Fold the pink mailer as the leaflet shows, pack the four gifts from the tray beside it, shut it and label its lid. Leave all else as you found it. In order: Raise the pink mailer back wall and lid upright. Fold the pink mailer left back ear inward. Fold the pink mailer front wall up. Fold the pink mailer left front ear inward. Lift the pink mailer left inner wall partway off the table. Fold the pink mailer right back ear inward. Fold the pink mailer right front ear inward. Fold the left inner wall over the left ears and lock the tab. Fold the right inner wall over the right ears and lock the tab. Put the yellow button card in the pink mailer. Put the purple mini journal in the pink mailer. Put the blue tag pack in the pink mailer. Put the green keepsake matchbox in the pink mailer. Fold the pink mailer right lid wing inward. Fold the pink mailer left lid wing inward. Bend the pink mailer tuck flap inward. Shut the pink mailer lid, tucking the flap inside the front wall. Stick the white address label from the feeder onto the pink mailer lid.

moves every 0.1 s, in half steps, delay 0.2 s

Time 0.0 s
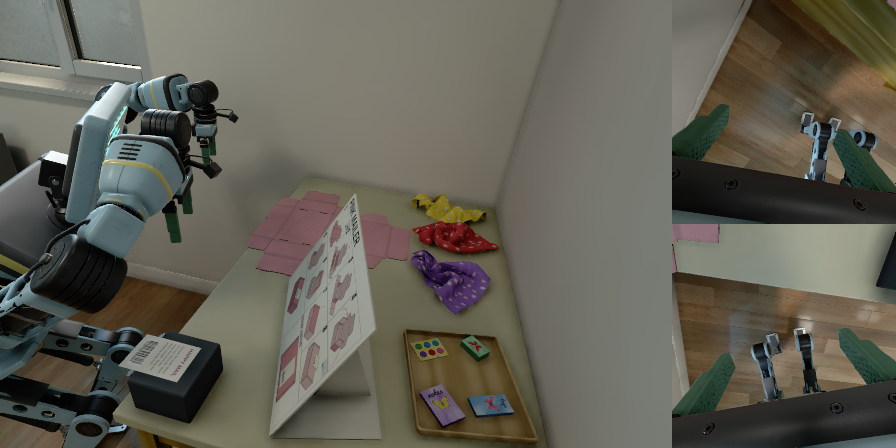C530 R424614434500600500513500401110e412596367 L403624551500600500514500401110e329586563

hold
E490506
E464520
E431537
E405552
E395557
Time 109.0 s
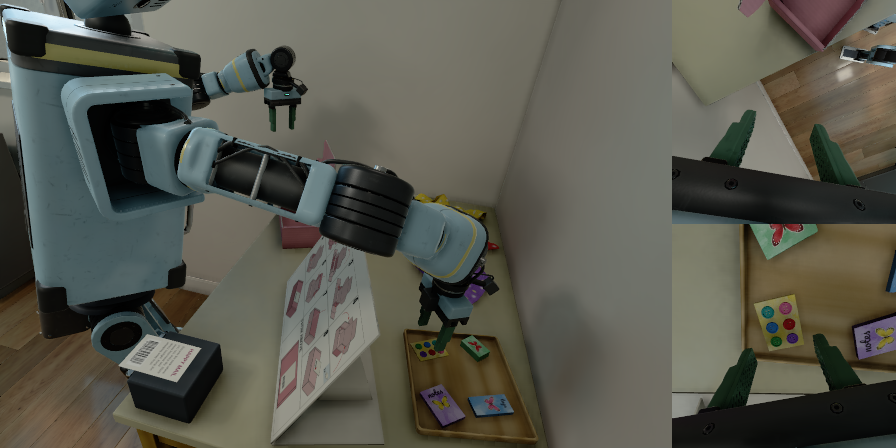C530 R561650397493600498530500405060e515555356 L462596566500600500420500440058e390572563

R502546498
R502534500
R502526500
R498522500
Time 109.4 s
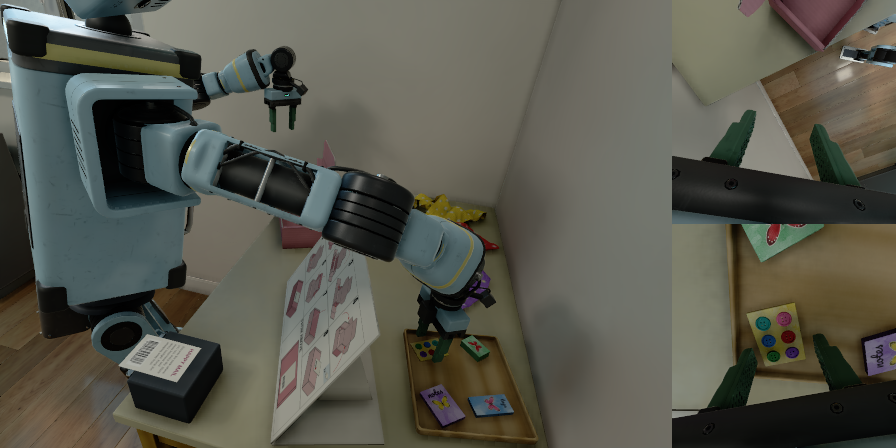C530 R562659396493600498530500405060e516559359 L462596566500600500420500440058e390572563

R500514500
hold
hold
hold
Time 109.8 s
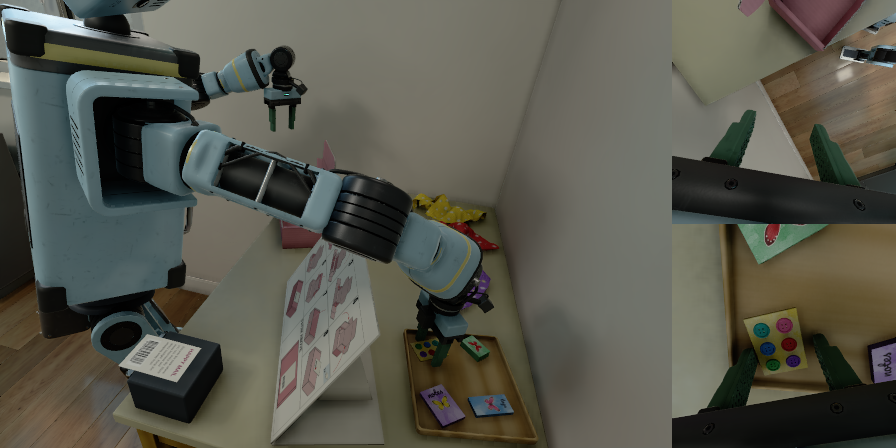C530 R562661396493600498530500405060e517560361 L462596566500600500420500440058e390572563

R500504500502500500495
R500502500
R498502500502500502495
hold
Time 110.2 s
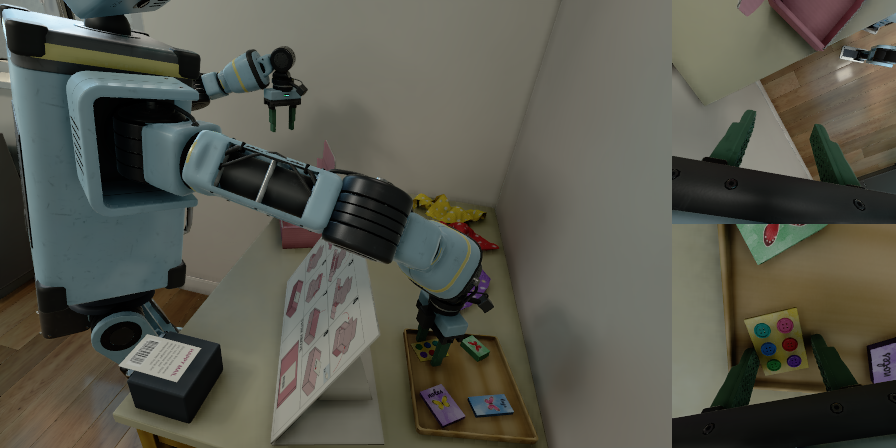C530 R562661396494600498530500405055e517560360 L462596566500600500420500440058e390572563

R498502500500498500495
hold
R498502500500500502495
hold
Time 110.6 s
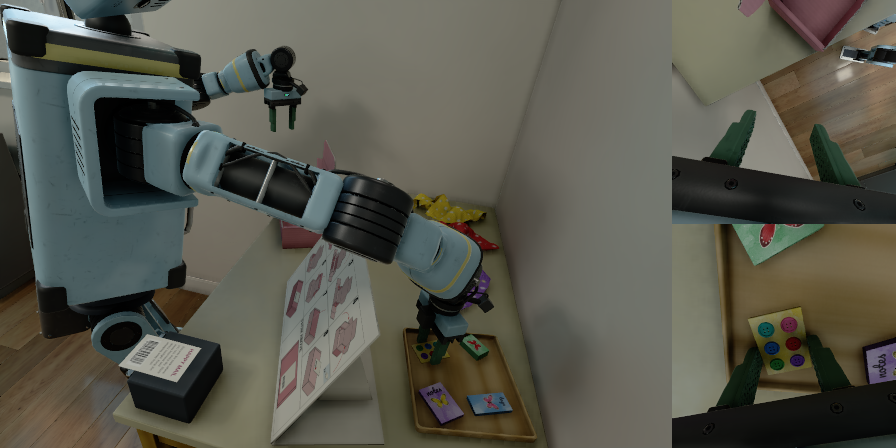C530 R562661396494600498531500405049e517560360 L462596566500600500420500440058e390572563

hold
R498468500
R498432502502500500500
R496404506502500496500e485452457
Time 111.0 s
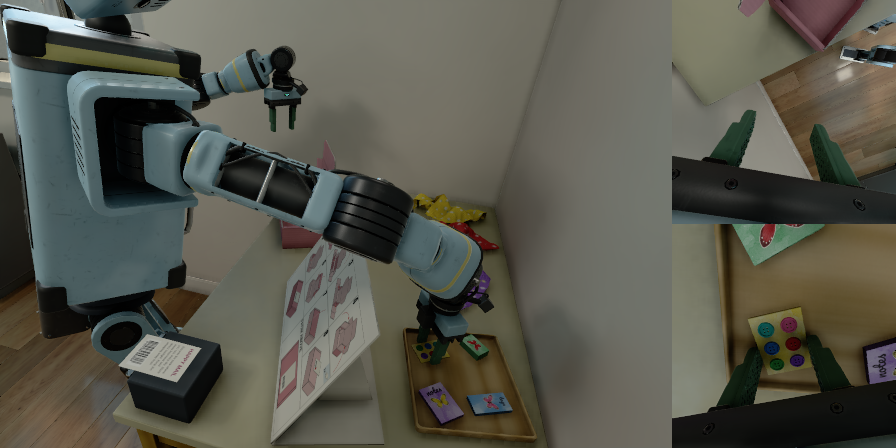C530 R562659396493600497531500405048e516559359 L462596566499600500420500440058e390572563

R489394507500500494500e481452453
R485384511503502492500e475460448
R483378513503502492500
R485372515503500490500
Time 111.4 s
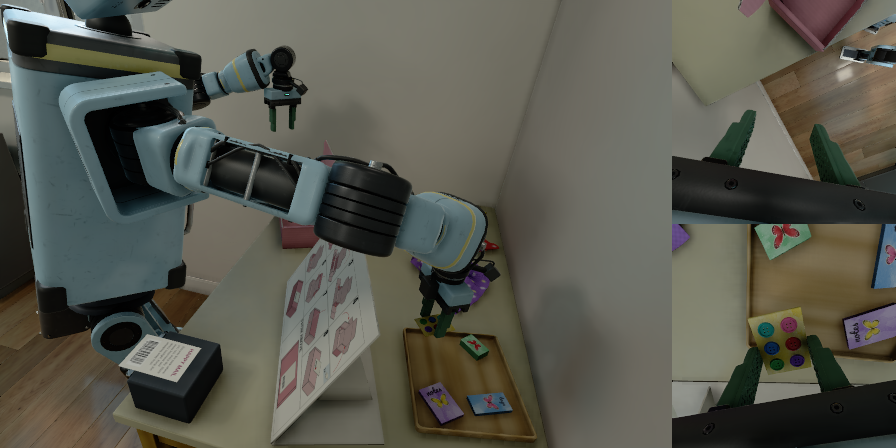C530 R560637398497600499530500405048e512550349 L462597566499600500420500440058e391572563

R483378513503500490500
R481380517503502490500
R476384522503502490500
R472398530503500490500
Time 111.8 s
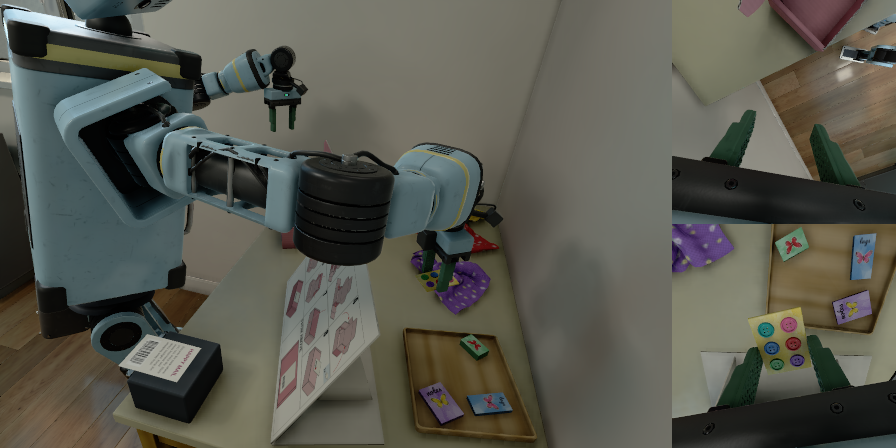C530 R556609402506600502529500404048e506546340 L462596566500600500420500440058e390572563

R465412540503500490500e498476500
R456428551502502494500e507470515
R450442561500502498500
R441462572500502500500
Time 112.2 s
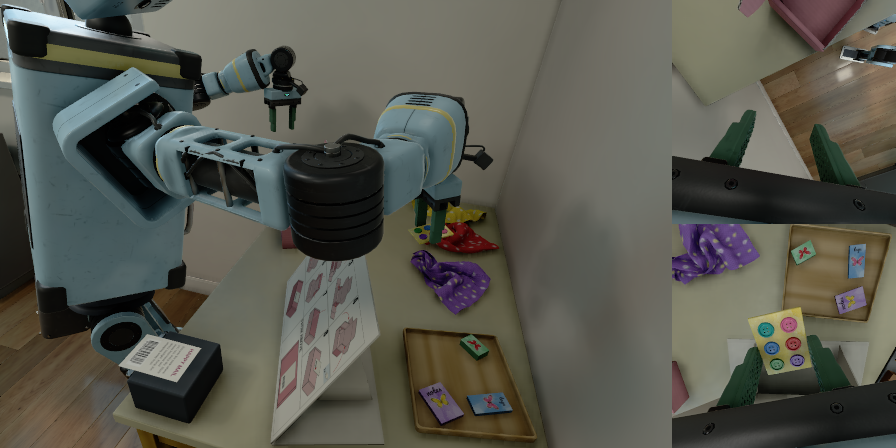C530 R549589410513599504529500404048e506541340 L462596566500600500420500440058e391572563

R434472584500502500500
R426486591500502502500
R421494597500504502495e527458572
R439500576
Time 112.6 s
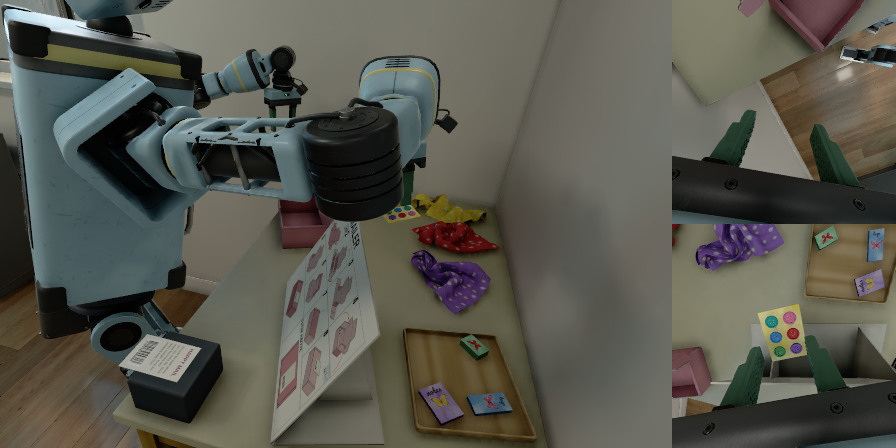C530 R534582428513599503527500404044e511534351 L462596566500600501420500440058e391572563

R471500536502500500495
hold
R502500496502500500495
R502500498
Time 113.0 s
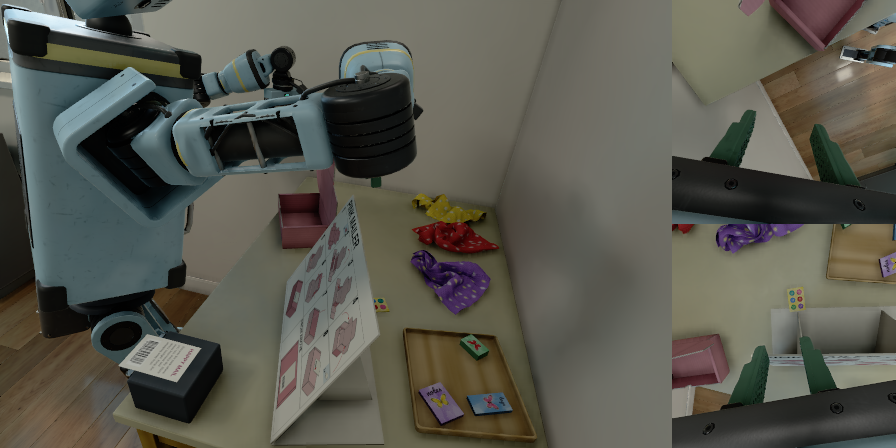C530 R526582438513599504526500403034e514530359 L462596566500600500420500440058e390572563

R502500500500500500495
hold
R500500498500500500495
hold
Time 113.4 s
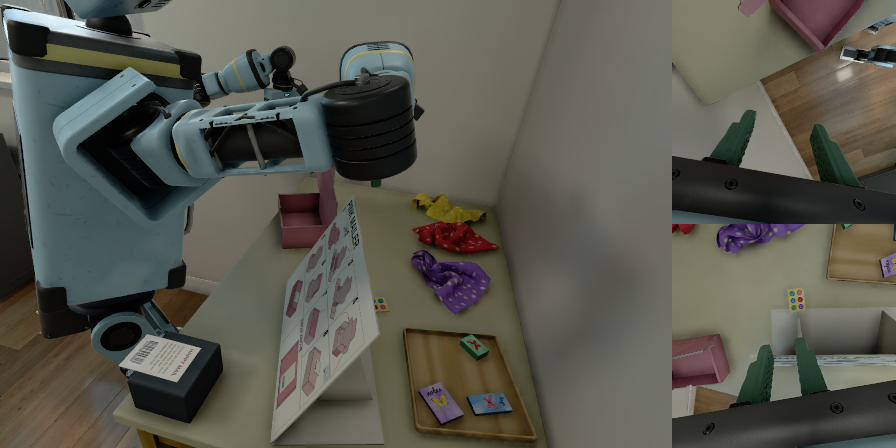C530 R527582438513599504526500403024e514530359 L462596566500600500420500440058e390572563

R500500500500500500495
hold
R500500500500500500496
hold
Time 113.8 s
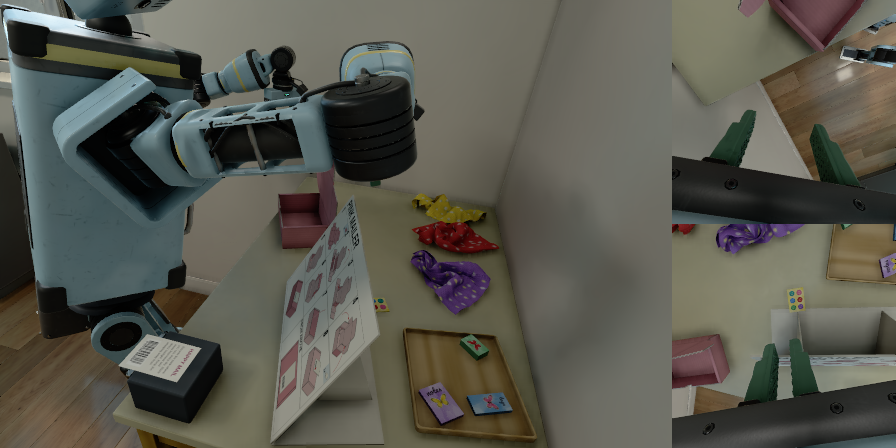C530 R527582438513599504526500403014e514530359 L462596566500600500420500440058e390572563

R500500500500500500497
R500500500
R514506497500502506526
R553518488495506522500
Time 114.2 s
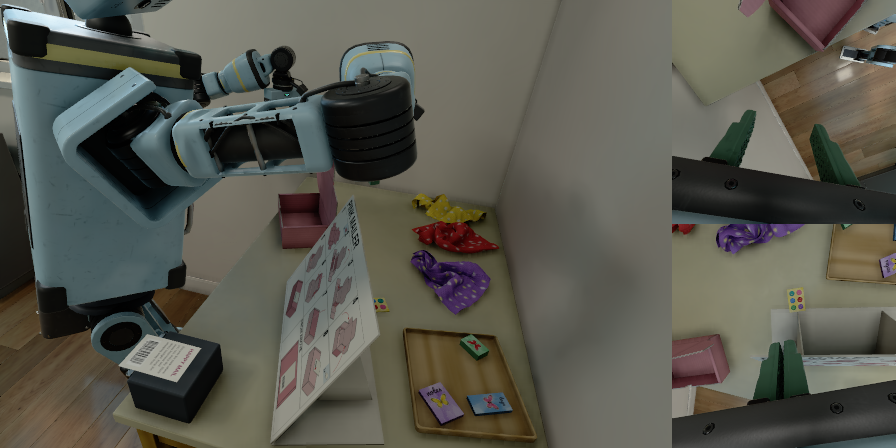C530 R527582437513599504526500403003e514530359 L462596566500600500420500440058e390572563

R581532482492510536540
R583544482491512539534
R567556485492510536524
R543570489494506526500
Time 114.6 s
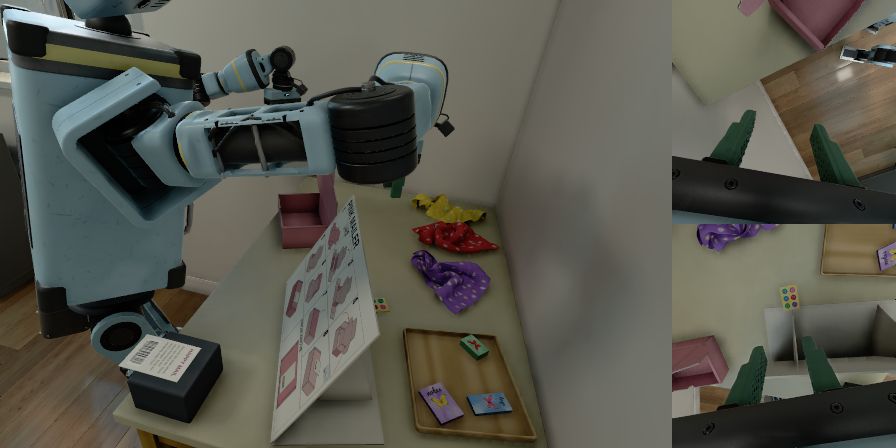C530 R541588434491600499519501402053e517534364 L462596566500600500420500440058e390572563

R522584494497504518500e512530529
R504598496497502514500e510532523
R492606497497500512500e509540521
R486612499497500512500e509548521
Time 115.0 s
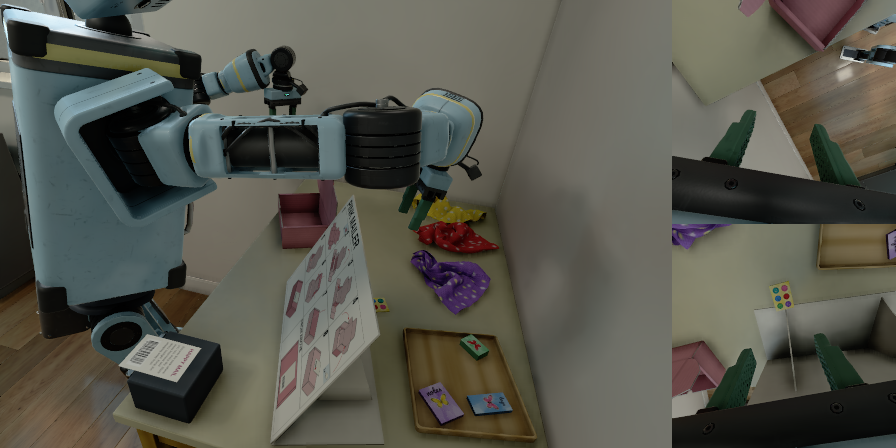C530 R547606432474597496516500401062e520540371 L462596566500600501420500440058e390572563

R486608501499500512500e506548524
R484616499499500512500e506554530
R488594501499500510500e502546526
R492550499
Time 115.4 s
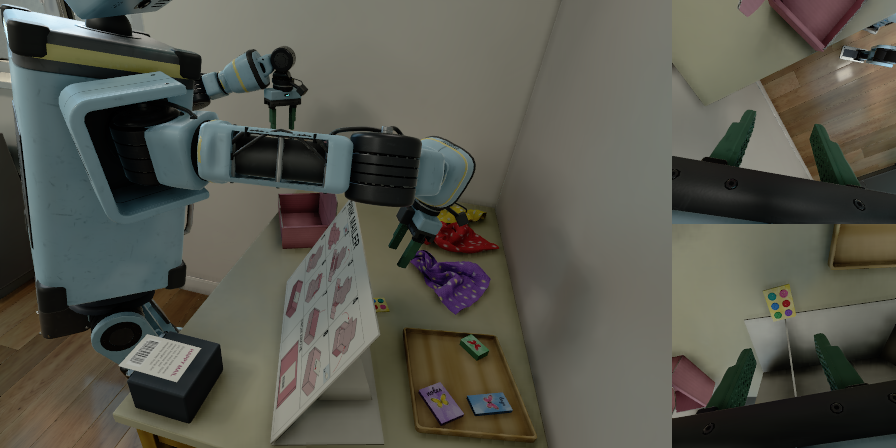C530 R544631432465594494516500401062e521551377 L462596566500600500420500440058e390572563

R498514500
R502496500
hold
hold
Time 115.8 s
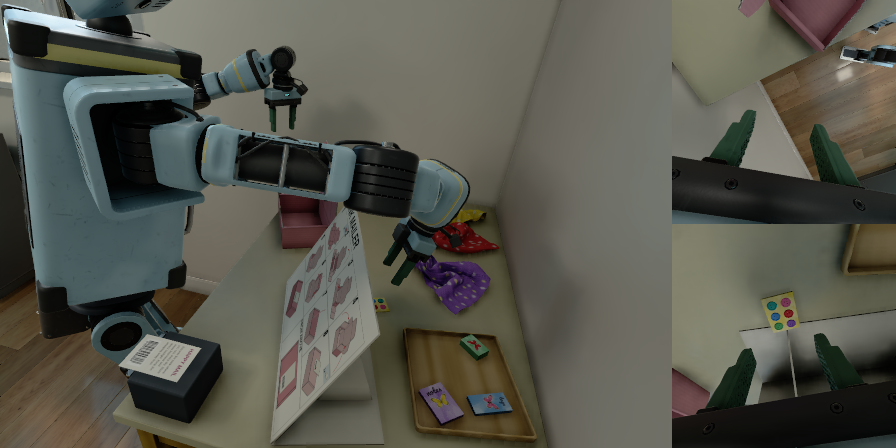C530 R543637432463593494516500401062e522555379 L462596566500600501420500440058e390572563

R488534499
R476568496500498498497
R470584494
R474576496502498498500e497528508
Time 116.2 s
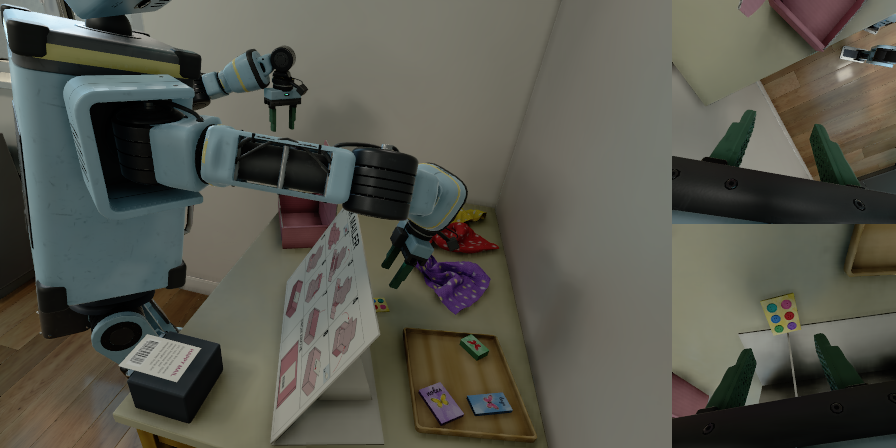C530 R540645431463593493517500401059e521558379 L462596566500600500420500440058e390572563

R478562498
R484544499500500498500
R490532497
R494526498
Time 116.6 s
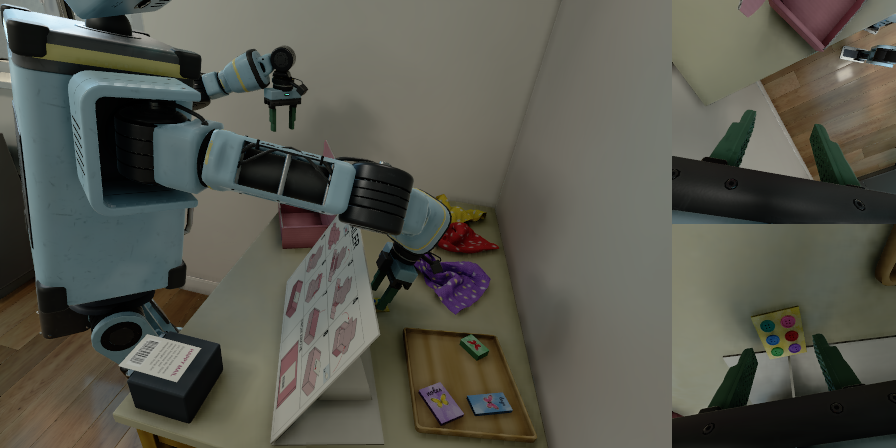C530 R535658431465593494518500402059e521564381 L462596566500600500420500440058e390572563

R498514500
hold
hold
R498502500498500500497
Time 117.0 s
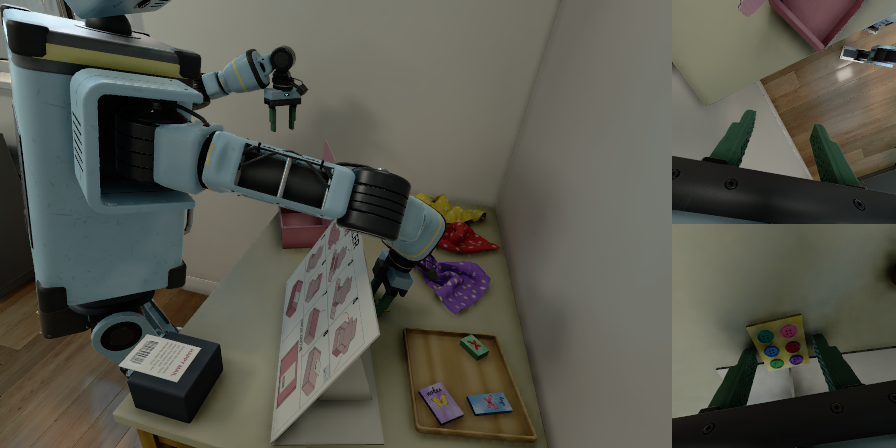C530 R535661431465593494517500402059e521566381 L462596566500600500420500440058e390572563

R498504500
R500504500498500500497
hold
R500504496498500500497
hold
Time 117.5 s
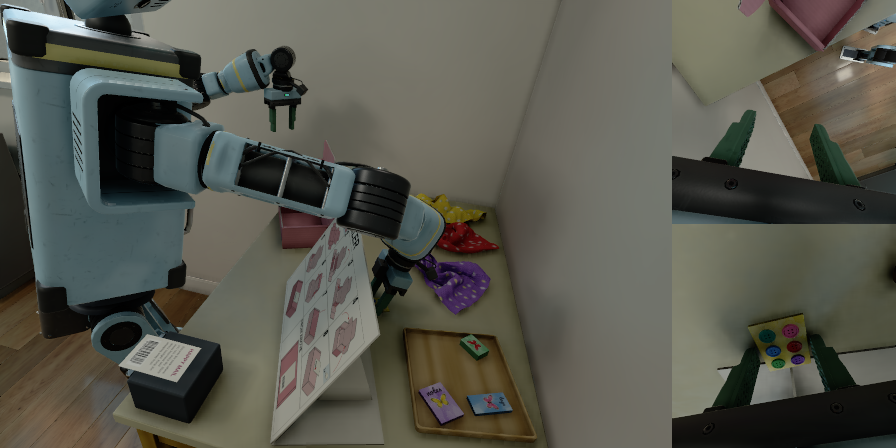C530 R535661431465593493517499402053e521566382 L462596566500600500420500440058e390572563

R500504496498500500497
hold
R500504496498500500497
hold
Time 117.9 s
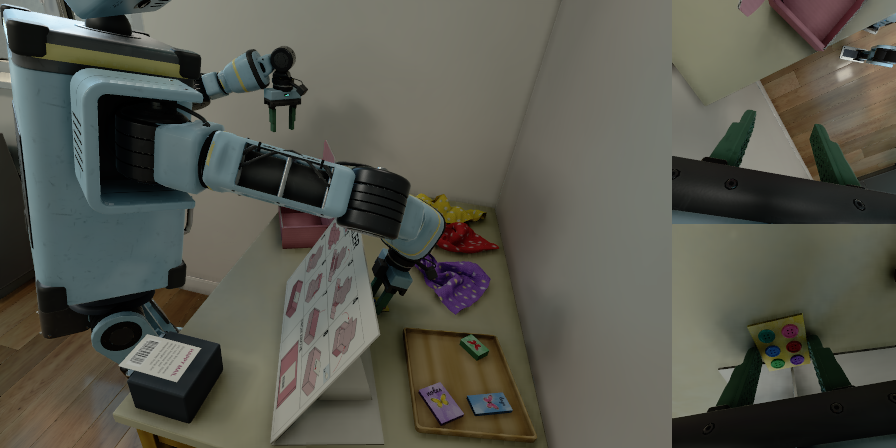C530 R535661431465593493518499402049e521566382 L462596566500600500420500440058e390572563

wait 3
R502492496
R508478497
R518464505500500500500
R527456510502500500500
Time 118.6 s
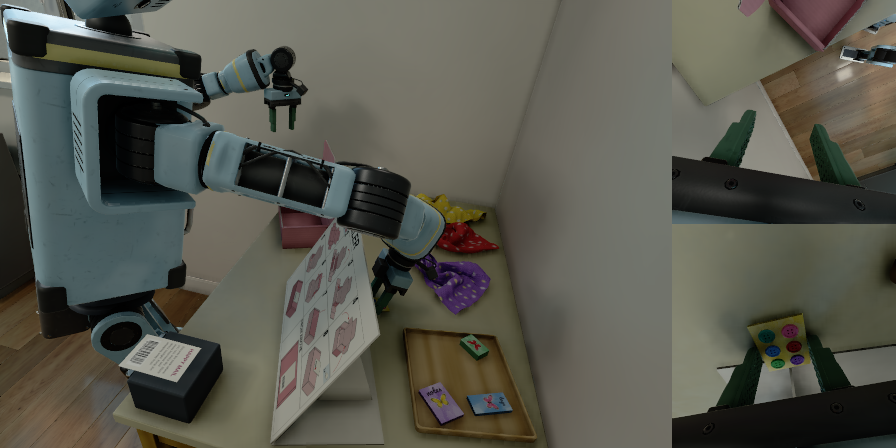C530 R535659431465593492517498402049e521565381 L462596566500600500420500440058e390572563

R533452512502500500497
R531454512
R521472509
hold
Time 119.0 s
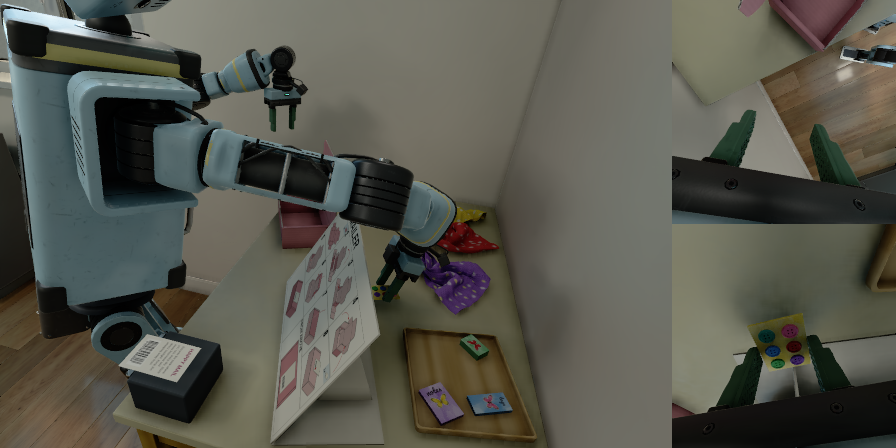C530 R542650433465593493517500402049e521561382 L462596566500600500420500440058e390572563

R500500500
hold
hold
hold
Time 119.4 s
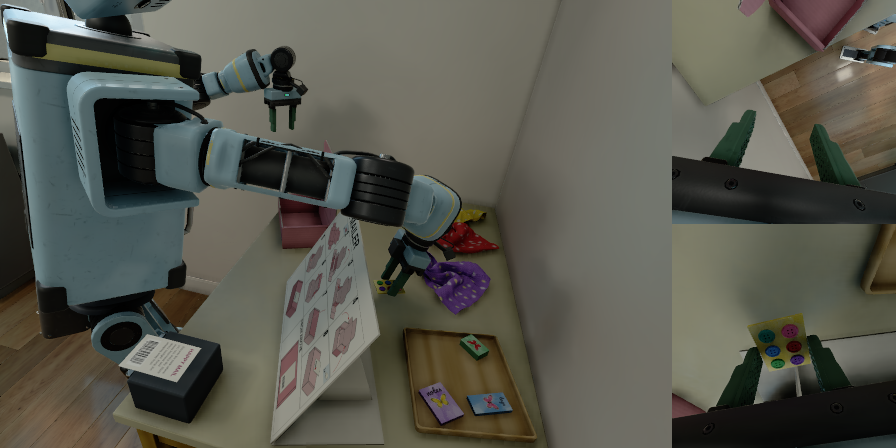C530 R543648434465593493518500402049e521561383 L462596566500600500420500440058e390572563

R498454526502500496500e504470502
R496408552503498490500e506444506
R496384562503498488500e503438510
R492388560501498490500e501444516
R492392560501498488500e499446520
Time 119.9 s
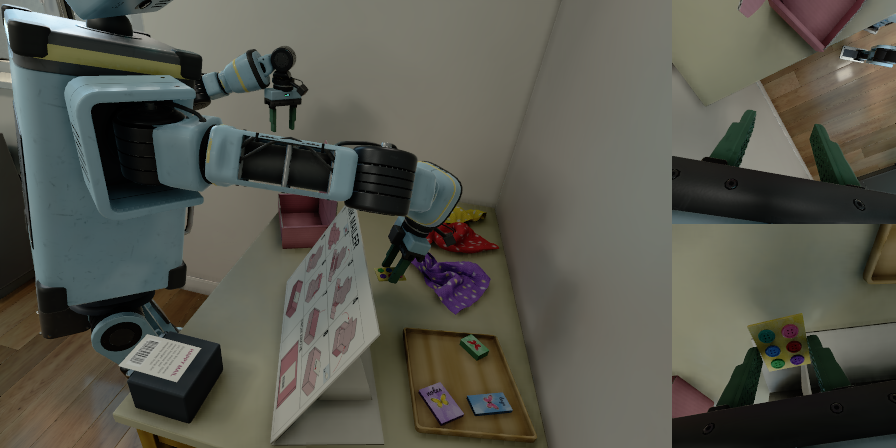C530 R542636441470595495518500402049e522552384 L462596566500600501420500440058e390572563

R486398559503498488500e498448522
R468406556503498488500
R446424550503500486500
R425438547503498484500
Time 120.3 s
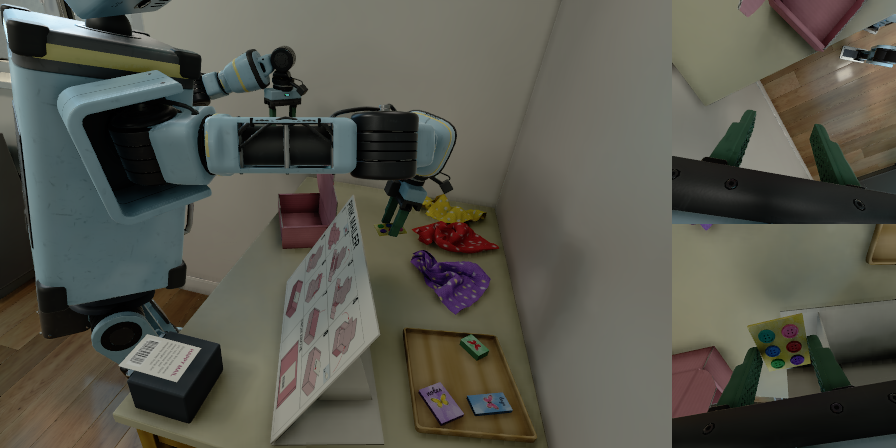C530 R540612454478598496520500402049e522540388 L462596566500600500420500440058e391572563

R407454542503498482500e491456509
R395472543503498482500e491460521
R393484547503498484500e491468538
R392500553503500490500e490478557
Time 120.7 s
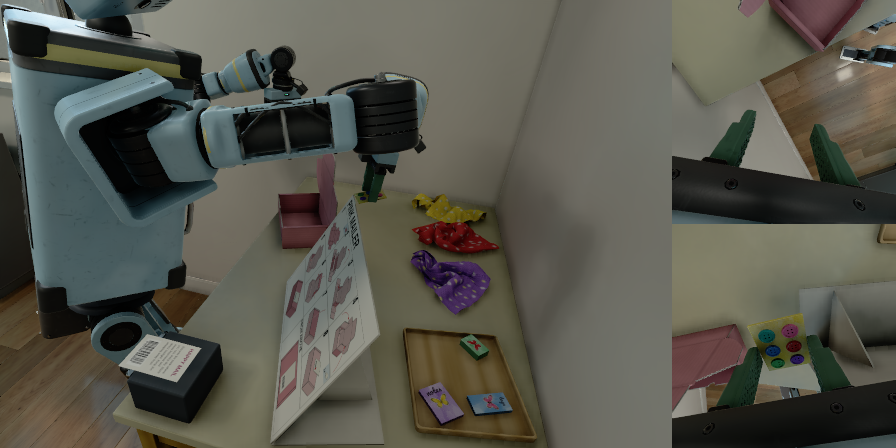C530 R522600464491600498521500402049e520531391 L462596566500600500420500440058e390572563

R394514557502500496500e489488573
R399520563502500498500e484494585
R403534564e479506595
R415544564
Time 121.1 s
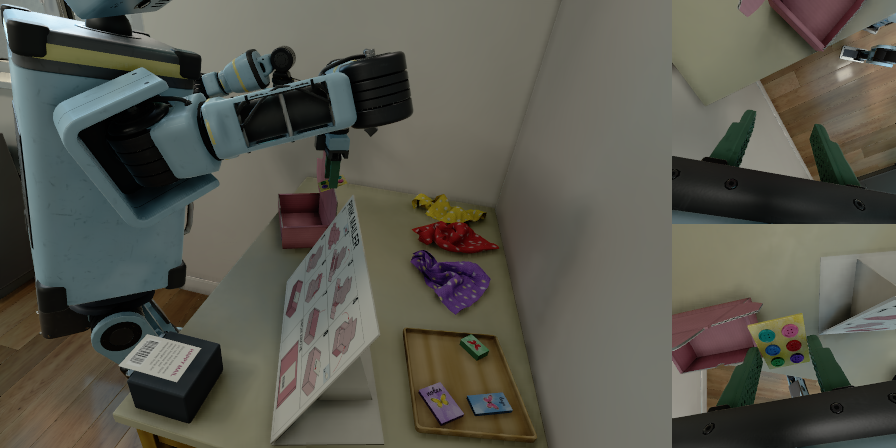C530 R499601476499600500521500402048e517528406 L462596566500600500420500440058e391572563

R431560563500500500500
R451578565500500502500
R470590564500500506500
R484602559499500508500e476572562
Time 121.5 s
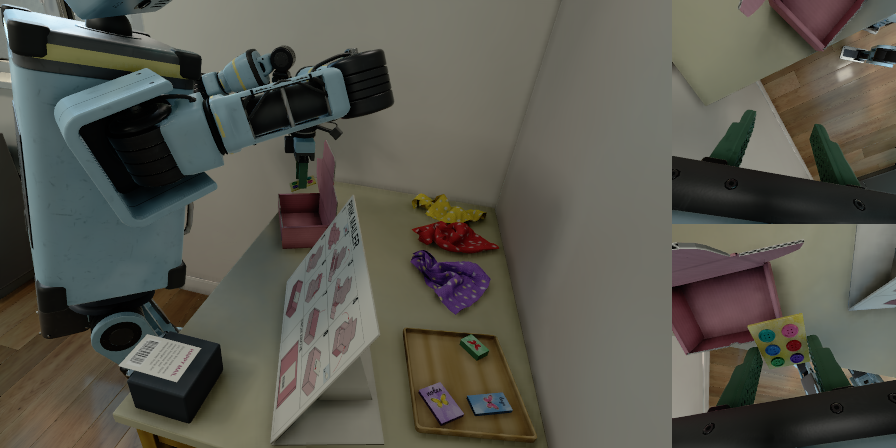C530 R482612490499600499521499402048e512534426 L462596566500600500420500440058e391572563

R492610554499500508500e472576554
R497612540e475578540
R500614526502500502500e476580530
R501608514502500502500e479574521
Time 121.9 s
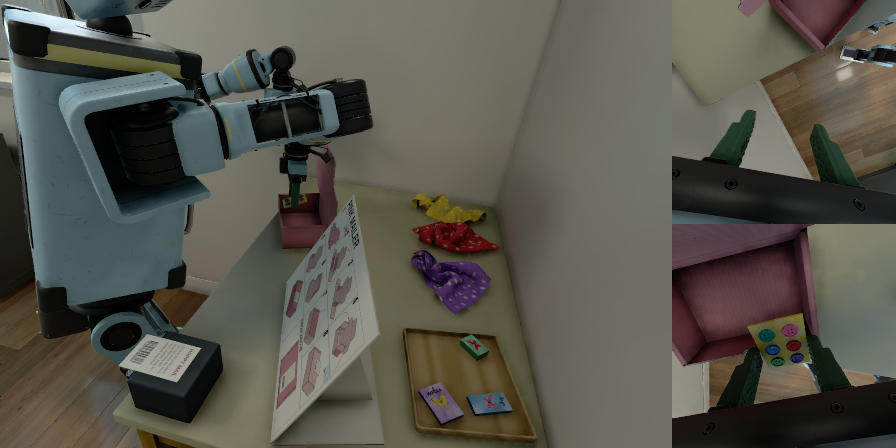C530 R478635502494600498521499402048e506551439 L462596566500600501420500440058e390572563

R504594506e481562515
R504570502
R502542500500500500509
R502516500
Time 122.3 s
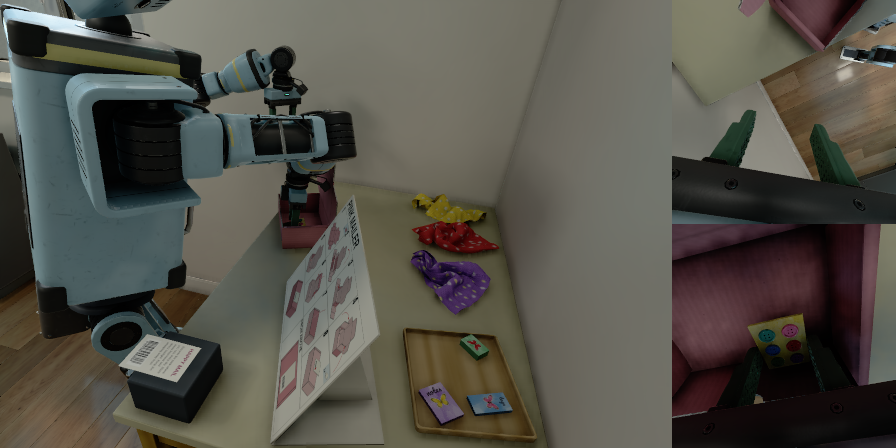C530 R478657505492600498521500402048e501565442 L462596566500600500420500440058e391572563

hold
hold
R500500500
hold
hold
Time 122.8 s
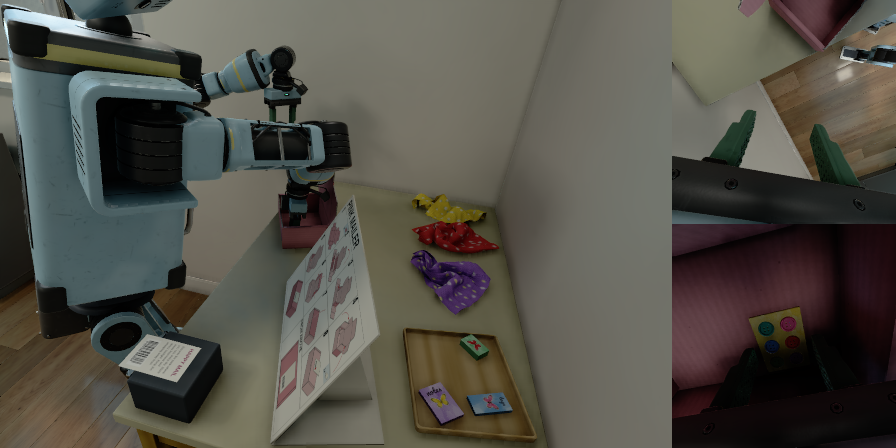C530 R478660505492600498521500402057e501567442 L462596566500600500420500440058e390572563

R500458498500500496507
R500414496502500494526
R500386494502500494500e523416484
R499384484500500496500e519414481
R502384470501500492500e520412469
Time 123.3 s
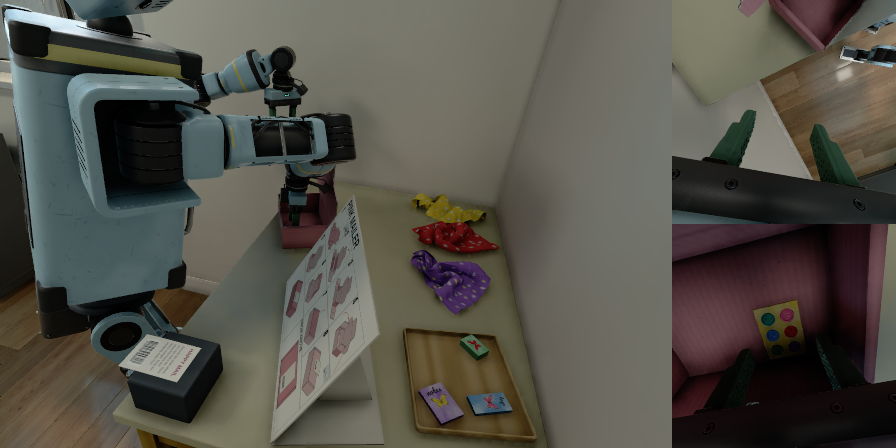C530 R478648505495600499521500402080e504556440 L462596566500600500420500440058e390572563

R503388458501500490500e521412459
R506390448501500488500e519412451
R510394443501500488500e516418445
R520400437503500488500e514422435
